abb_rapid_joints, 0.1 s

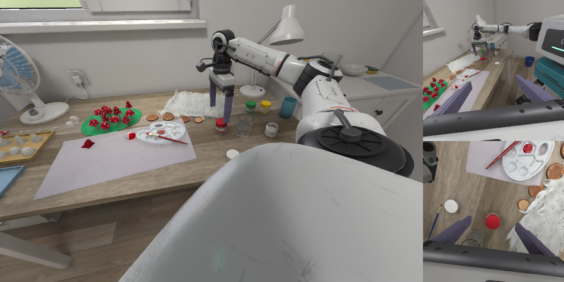R joints 74 83 -63 82 -93 100 123, 406 -570 109, 2 1 -100, 83 -56 1, 128. L joints 74 31 -43 79 -56 91 -51, 467 36 300, -26 -85 -45, -96 28 2, 128. Torso joints 243. Camera 116 -69 468, 40 -61 -68, -83 -55 0
T_ROB_R: MoveAbsJ [74.0,82.6,-62.6,82.1,-92.9,100.2,122.8], vmax, fine, tool0;
T_ROB_R: g_MoveTo 128.0;
T_ROB_L: MoveAbsJ [74.1,30.8,-42.8,79.4,-56.4,91.0,-50.8], vmax, fine, tool0;
T_ROB_L: g_MoveTo 128.0;
Set_torso [243.0];

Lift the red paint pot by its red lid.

T_ROB_R: MoveAbsJ [75.3,82.9,-64.3,81.3,-93.5,100.8,124.3], vmax, fine, tool0;
